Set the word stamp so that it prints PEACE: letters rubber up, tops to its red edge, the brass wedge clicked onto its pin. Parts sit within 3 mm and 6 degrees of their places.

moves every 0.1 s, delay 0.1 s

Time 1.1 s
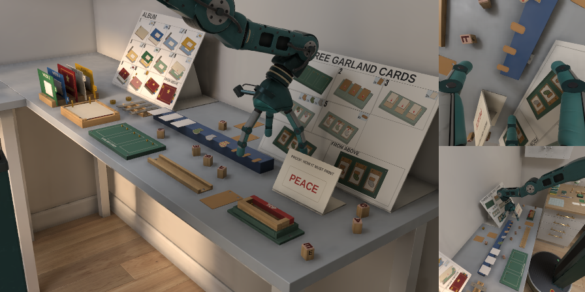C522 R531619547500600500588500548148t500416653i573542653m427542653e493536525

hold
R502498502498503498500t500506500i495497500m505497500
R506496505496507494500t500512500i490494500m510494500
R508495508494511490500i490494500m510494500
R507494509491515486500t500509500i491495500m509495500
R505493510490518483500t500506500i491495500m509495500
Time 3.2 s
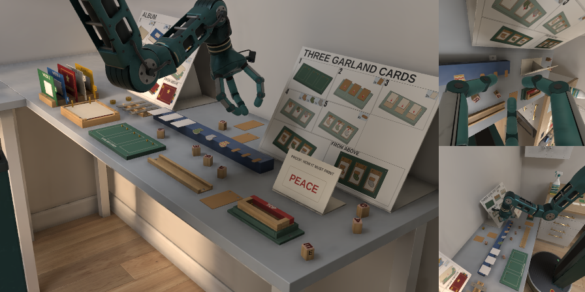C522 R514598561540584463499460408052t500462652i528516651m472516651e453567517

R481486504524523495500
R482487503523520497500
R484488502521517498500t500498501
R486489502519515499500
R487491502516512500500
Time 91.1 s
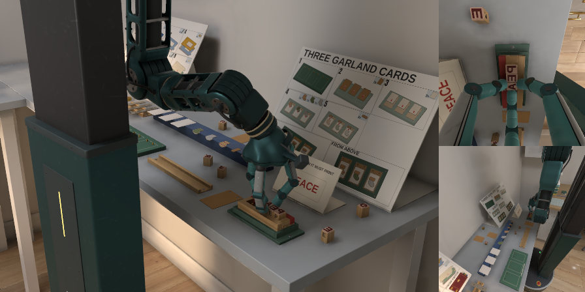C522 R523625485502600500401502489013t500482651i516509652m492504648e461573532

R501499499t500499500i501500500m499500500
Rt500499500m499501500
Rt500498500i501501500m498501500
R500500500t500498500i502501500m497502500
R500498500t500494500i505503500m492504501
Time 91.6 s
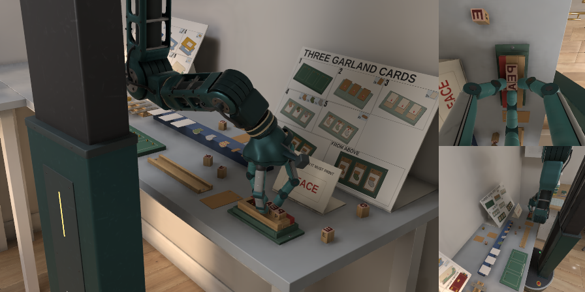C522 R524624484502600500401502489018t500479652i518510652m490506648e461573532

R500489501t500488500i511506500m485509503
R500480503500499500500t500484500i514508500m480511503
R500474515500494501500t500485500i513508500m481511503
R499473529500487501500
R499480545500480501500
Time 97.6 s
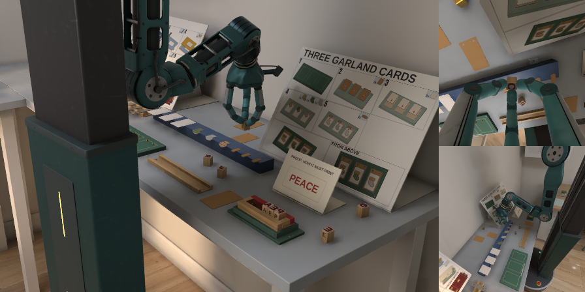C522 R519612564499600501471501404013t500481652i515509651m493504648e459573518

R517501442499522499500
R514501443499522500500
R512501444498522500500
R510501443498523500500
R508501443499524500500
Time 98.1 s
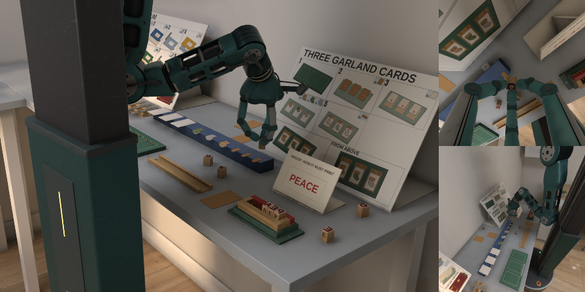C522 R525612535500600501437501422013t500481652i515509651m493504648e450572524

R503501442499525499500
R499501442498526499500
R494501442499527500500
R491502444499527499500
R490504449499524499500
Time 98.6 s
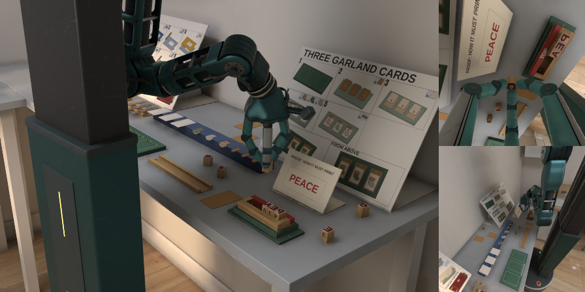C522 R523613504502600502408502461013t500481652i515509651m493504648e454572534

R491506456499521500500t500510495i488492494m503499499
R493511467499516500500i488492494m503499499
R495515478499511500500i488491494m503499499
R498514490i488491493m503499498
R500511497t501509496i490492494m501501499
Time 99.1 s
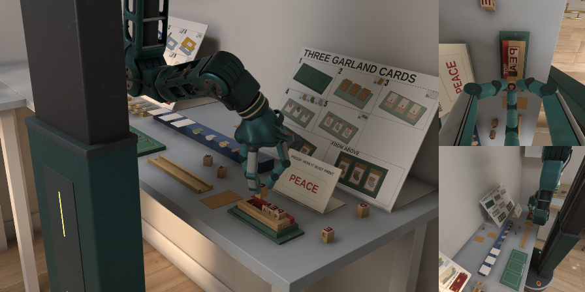C522 R520618489502600501401503486013t500482652i515509652m493504648e458573535

R500507500t500507497i492494496m499502501
Ri492494496m499502501
Ri492494496m499501501
Ri491494496m501499499
Ri491493495
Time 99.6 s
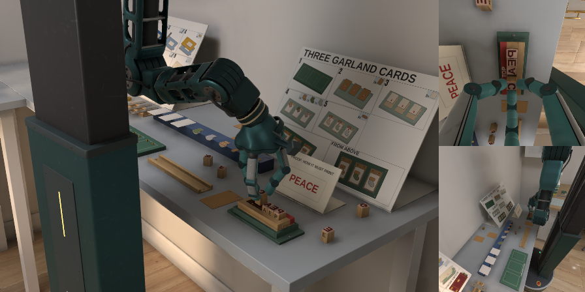C522 R520620489502600501401502486014t500481652i516509652m491505649e458573535

R500501500i491493495m502499499
R501503499t501508496i490493494
R501504499i490493494
R501503500i490493495m502499499
R500503500t501509496i490493495
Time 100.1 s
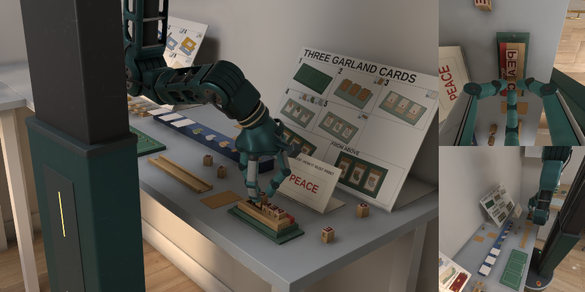C522 R520621489502600501401502486014t500481652i515509652m492505648e458573535

R500504500i490492495
R500506500i489492494m502499499
R501506499i489492494
R501505498t501510496i489492494m503499499
R502503497i489492493m503499498
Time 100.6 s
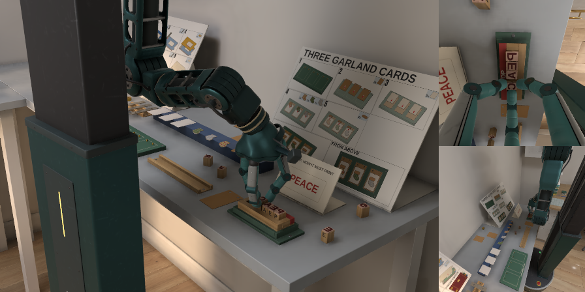C522 R520624488502600501401502486013t500481652i515509652m492504648e458573535

Ri488491493
R501501499t501510495i488491493
Ri488491494
Rt501510495i488491494
Ri489492494
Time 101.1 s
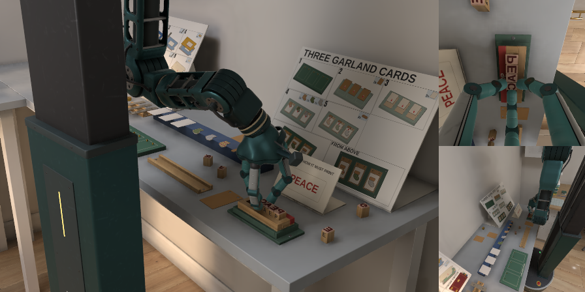C522 R521625488502600501401502486013t500482651i515509652m492504648e459573535

Ri488491493m502499499
Rt500508497i491493495
R500499500t500503499i497498499m501500500
Rt500499500i501500500m499500500
R500499500t500499500i501501500m499501500
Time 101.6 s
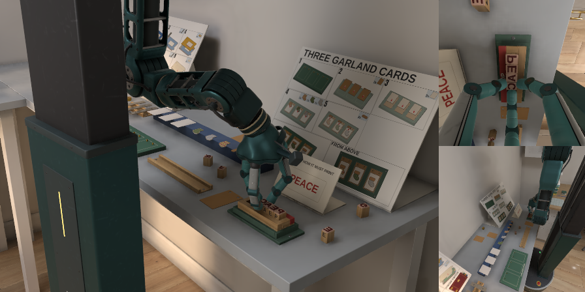C522 R521625488502600501401502486015t500481652i516509652m492505648e459573535

Rt500498500i501501500m498501500
Rt500498500i502501500m497502500
R500497500t500494500i505503500m492505502
R500490500t500488500i511506500m485509503
R502483498t500484500i514508500m480511503
R514482489500499501500t500486500i513508500m481511502
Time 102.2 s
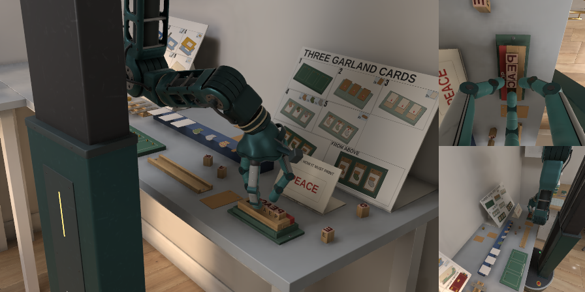C522 R521620487502600500401502486041t500468652i526515652m479512651e459573534

R528485480
R539492474500499501500m493504501
R545496472500499501500
R543497476500499501500
R536497481
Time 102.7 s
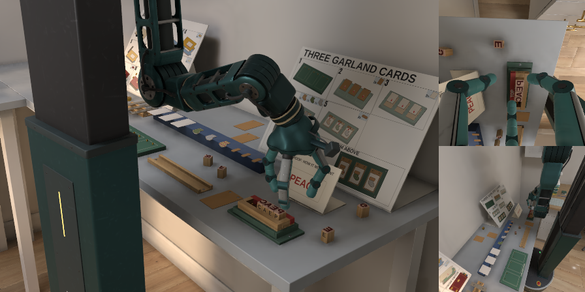C522 R539616476500600501401500484063t500460652i534520652m466520652e477573515

R527500487499499500500
R518504492
R509507496
R502508498
R500506500
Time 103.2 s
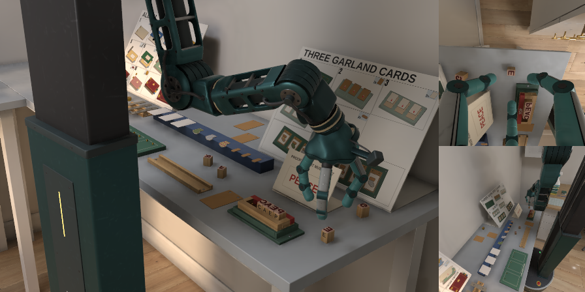C522 R550618470499600500401499483063t500460652i534520652m466520652e484572510

hold
hold
hold
R500505500500502500500t500505500i495497500m505497500
R501511500500503500500t500511500i490495500m509495500
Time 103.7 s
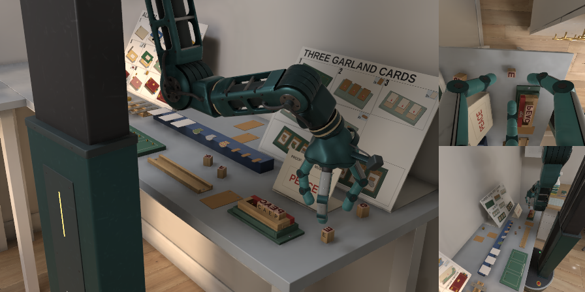C522 R550619470500600500401500483063t500460652i534520652m466520652e483572510

R501516500500503500500t500511500i490494500m510494500
R500519500t500511500i490494500m510494500
R500517500t500511500i490494500m510494500
R500513500t500511500i490494500m510494500
R500509500t500502500i496498499m504498499
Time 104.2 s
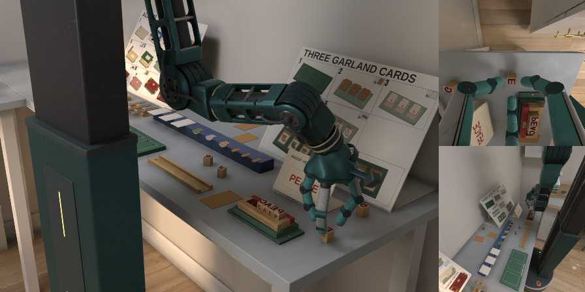C522 R550628470500600500401500487027t500478652i519511653m481511653e483572511

R500505501t500506497i492495496m508495496
Rt500499500i499500500m503499500
R500501500t500505499i495497499m504497499
Rt500508497i491495496m507496497
Rt500511496i486492493m511494494
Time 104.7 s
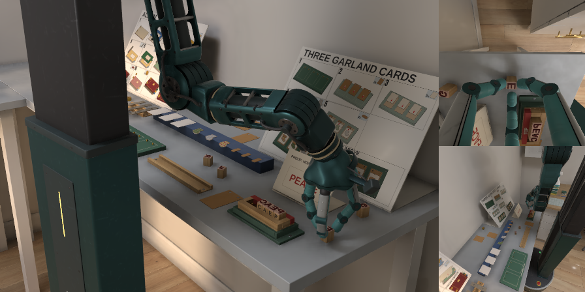C522 R550630470500600500401500487019t500480652i516509652m487508651e483572511

hold
Rt500510496
R500498500m503498498
R500491500t500508497i489494495m501499500
R499481501t500507498i491495496m499500501
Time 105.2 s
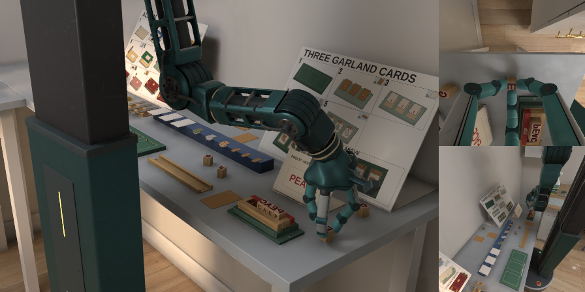C522 R550629470500600500401500487013t500481652i515509652m492504648e483572511

R494471504
R487465508t500507497
R473470517m502499499
R460480526501500499500t500509496i489493494m503498498
R454491530t500510495i488492493m504498497
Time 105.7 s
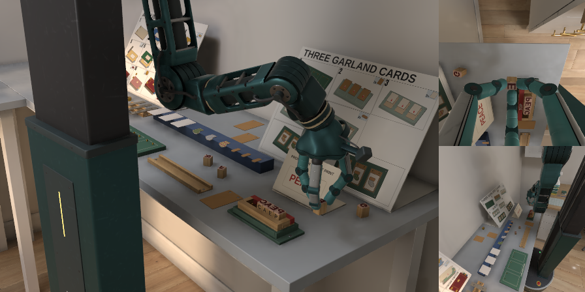C522 R542614476501600500401501487014t500481652i515509652m492505649e474574518

R454498530i487492493m505498497
R459503528500499500500
R465506523i487492493
R475511516t500508496i489493494m502499499
R485515510501500500500t500507497i491494495m500501500
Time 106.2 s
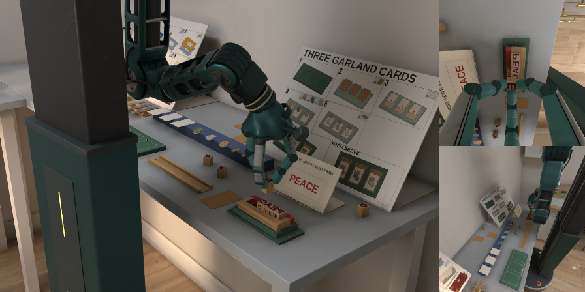C522 R520614490502600500401502486013t500481652i515509652m492504648e457572536

R493515505
R498511502i492494495
R500505500t500507497i492494496
hold
Ri491494496m501500500
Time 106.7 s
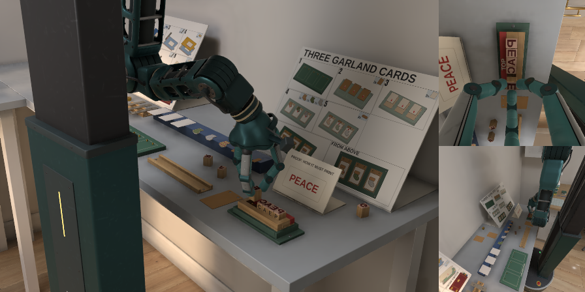C522 R517620492502600500401502486014t500481652i515509652m492505648e455572539

R500500500i491493495m502500499
hold
R501502500t500508497i490493495m502499499
R502504500500499500500i490493494m502499499
R501504499i489493494
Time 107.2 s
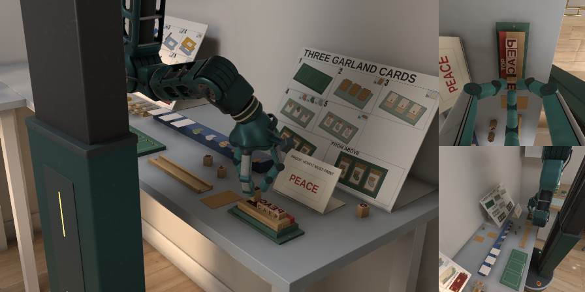C522 R517620492502600501401502486014t500481652i515509652m492505648e455572538

R500504499t500509496i489493494m503499499
R500504500i489493494m503499499
R500504500
R500505500i489492494
R501506499i489492494
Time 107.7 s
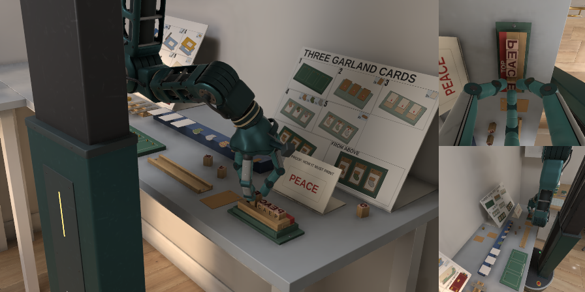C522 R517623492502600501401502485014t500481652i515509652m492505648e455572538

R501505499i489492494
R502503498i489492494
Ri489492494
R501501499i489492494
Ri489492494
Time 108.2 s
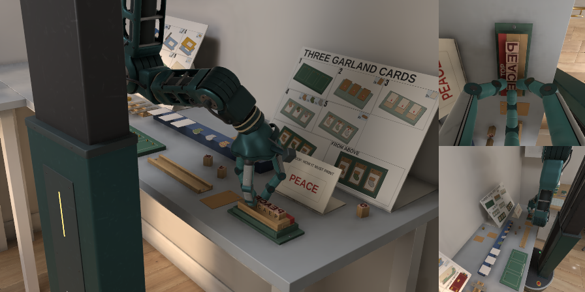C522 R518625491502600501401502485014t500481652i515509652m492505648e456572538

Ri489492494
Ri489492494
Ri489492494
Ri489492494
R500500499i489492494
R501500498i489492494
Ri489491494
Ri490491494
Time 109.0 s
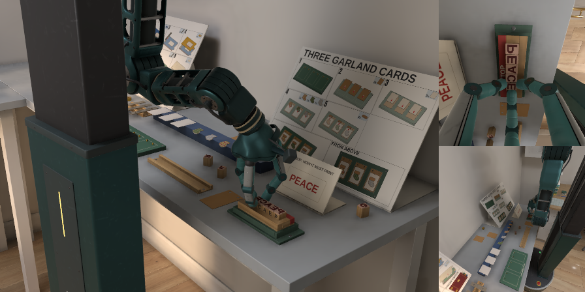C522 R518625491502600501401502485014t500481652i515509652m492505648e456572537

Ri490491494
Ri490491494
Ri490491494
Rt500507497i492493496m502499499
R500499500t500502499i497498499m501500500
Rt500499500i501500500m499500500
Rt500499500i501501500m499501500
Rt500498500i502501500m498501500
R500499500t500498500m497502500
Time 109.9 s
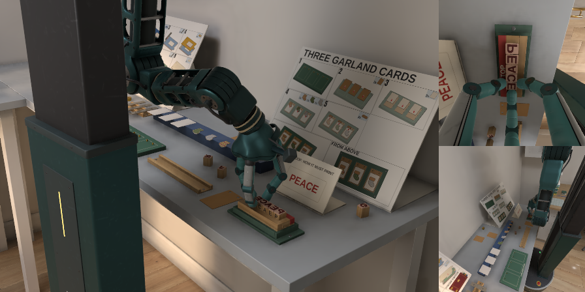C522 R518625491502600501401502485017t500479652i517510652m491505649e456572537

R500497500t500494500i505503500m492504501
R500489501t500489500i510506500m485509503
R501481504500497501500t500485500i514508500m481511503
R504479520500485503500t500486500i514508500m481511502
R506482539501472505500m487507501
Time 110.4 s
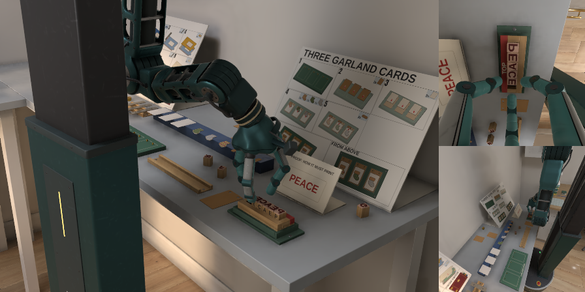C522 R519618495500600500403500475051t500464652i530517652m473516652e456572536

R505491552502464507500
R503499559503460508500m497502501
R502503562504458507500
R500503563505458505500
R498501563505458502500
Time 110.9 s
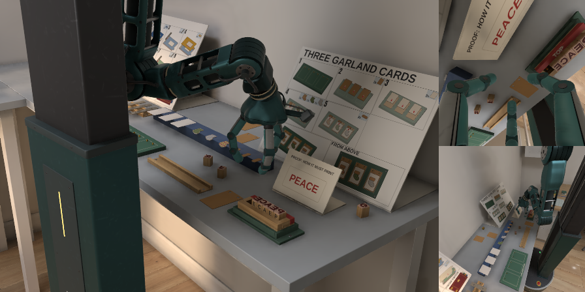C522 R520616526488599499446492416064t500460652i535520652m465520653e455573526

R497499562505459500500
R497499562505460498500
R498498563505460497500
R496498563505463496500
R494498563505465495500
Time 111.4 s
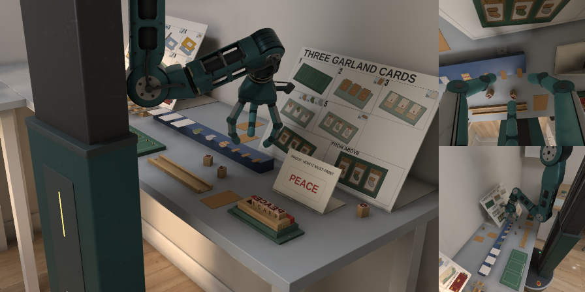C522 R519615556492600497512498401064t500460652i535520652m465520653e466574522

R491497562505466494500
R490496561504469492500
R501497559503475489500
R516498556503482486500
R533500548504491486500
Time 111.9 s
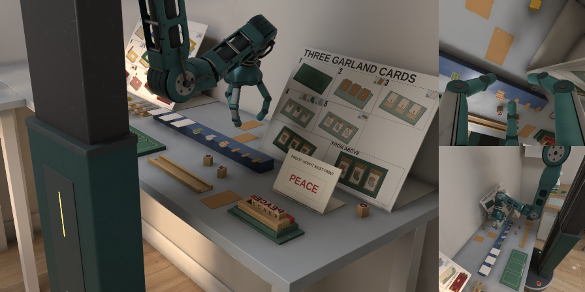C522 R518614589510600501562495422064t500460652i535520652m465520653e479573533

R544502539504498487500
R544503532503501487500
R538504528503501488500
R528507523503500491500
R518510517502500493500
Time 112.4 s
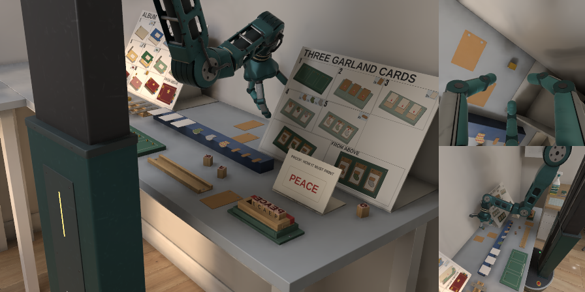C522 R540615609532595506563483424064t500460652i535520652m465520653e488569545

R509511509
R503510502
R502506500
Ri501501501
R501501500i502501501
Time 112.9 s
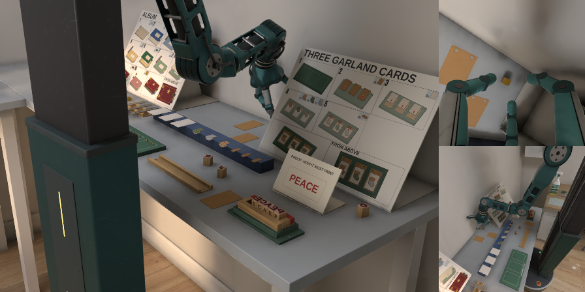C522 R543619612537593507562481423063t500460652i533519652m465520653e489568546

hold
R500500499t500503500i498499500m503498500
R496497495500499500500t500508500i493496500m508496500
R491492488t500512500i489494500m511494500
R483485479499500504500t500512500i490494500m510494500
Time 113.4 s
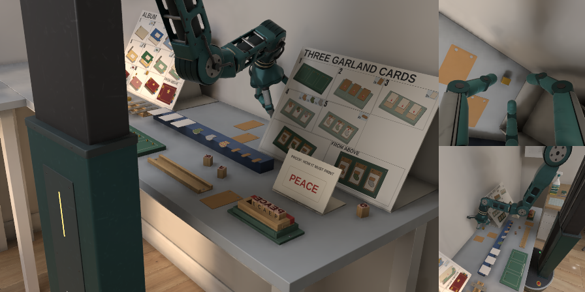C522 R541618610537593508562482424050t500467652i529517653m471517653e487570543

R476479471499500508500t500504499i495497498m505497498
R472474465500500513500t500501500i498499500m502499500
R470472461502500516500t500502499i497498499m503498499
R469473460506499512500t500507499i493496498m508496498
R469474461509499506500t500500501i501500500m500500501
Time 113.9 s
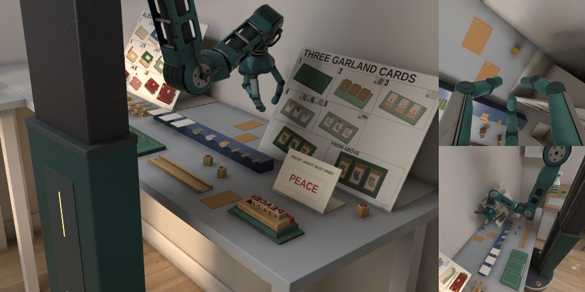C522 R527606593518598511565496424036t500473652i522513652m477513652e479573532

R472477466509499499500t500503500i496498499m504498499
R475480471508499495500t500498501i503502502m497502502
R479484477507500495500
R484487481504500496500
R490491487501500499500m499501500
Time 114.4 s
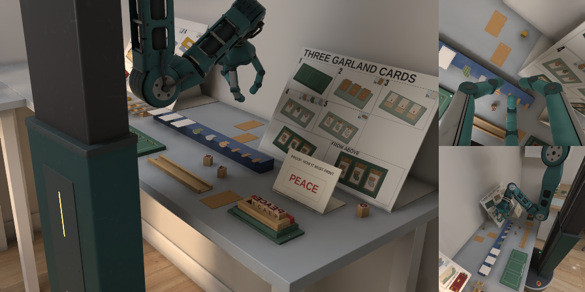C522 R513594577522594527566506425033t500475652i521512652m479512653e462574520

R494495492498500501500
R498498496
hold
hold
hold
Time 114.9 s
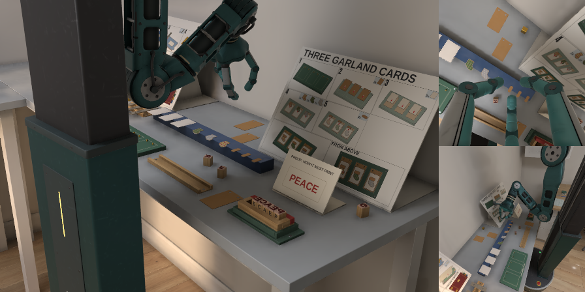C522 R511592574522594526566505425034t500474652i522513653m478513653e461574519

B504500500
B516500500
R501500501 B528500500
B532500502
B525500503
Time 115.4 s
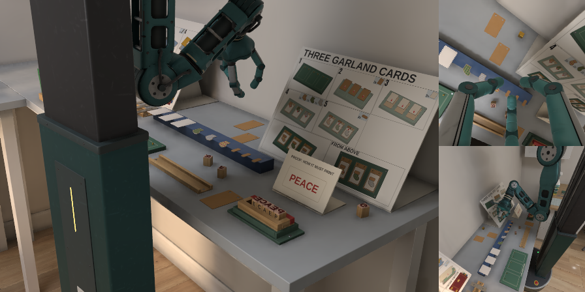C522 R518592580522594526566505425034t500474652i522513653m478513653e468574526

hold
hold
hold
hold
hold
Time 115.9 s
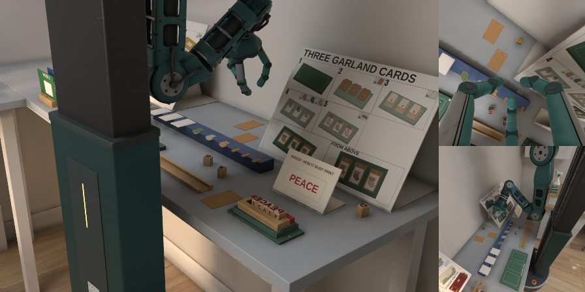C522 R519591581522594526567505426034t500474652i522513653m478513653e470574528

hold
hold
hold
hold
hold
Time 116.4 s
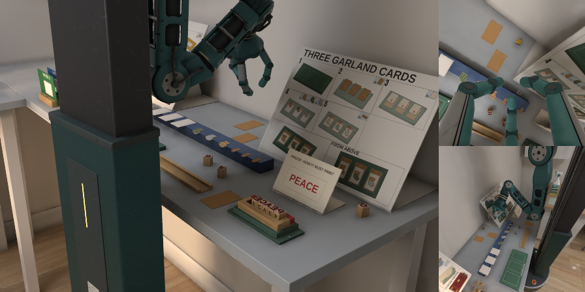C522 R520592582522594525566505425034t500474652i522513653m478513653e470574528

R503504506499495495500
R509509513498488490500
R511513519497481485500
R511516523496475480500
R511518525494471476500
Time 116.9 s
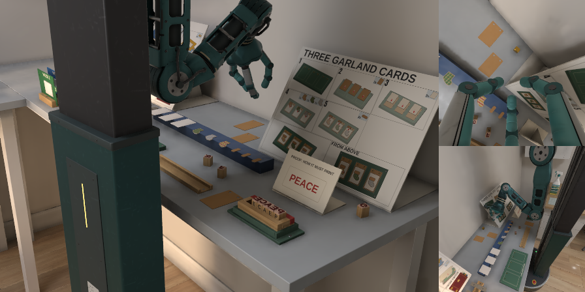C522 R525597590535589529583485446034t500474652i522513653m478513653e473574528

R511518526492468475500
R509517527490465476500
R508516526489464477500
R507515524487465479500
R506514521485465480500
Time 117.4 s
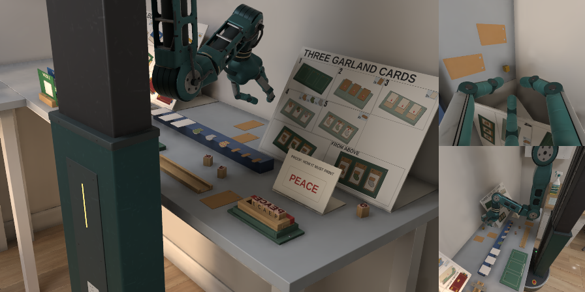C522 R531606605550576541580442511034t500474652i522513653m478513653e478574533

R509513518483466480500
R513512514481466480500
R516510511479467482500
R517509508476468484500
R516508506474469486500
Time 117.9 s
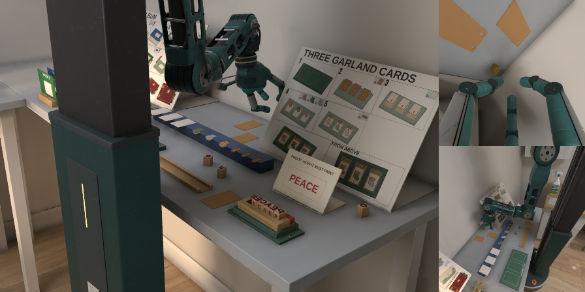C522 R538613612548576544530438573034t500474652i522513653m478513653e484573543

R513507505472469487500
R511504504471470490500
R510502503469471493500
R508500501466473495500
R505500499465475498500
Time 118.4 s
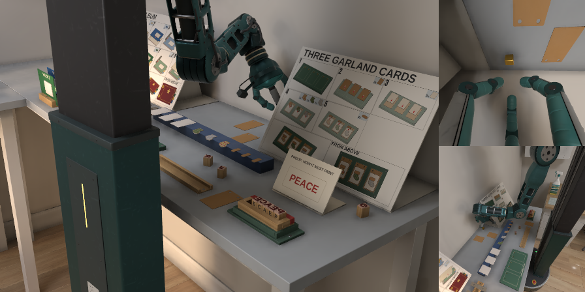C522 R544615613541589522472489595034t500474652i522513653m478513653e489569557

R502500498465477502500
R500500497465479505500
R500499497469484507500
R500499498475489508500
R501503499483493506500
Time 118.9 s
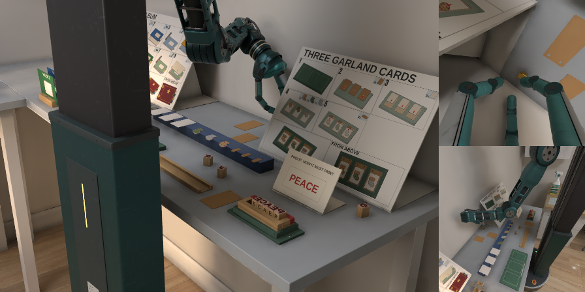C522 R544615610530592476438538569034t500474652i522513653m478513652e493562574

R501507500490496503500
R500508500
R500508500499500501500
Rm499501500
hold
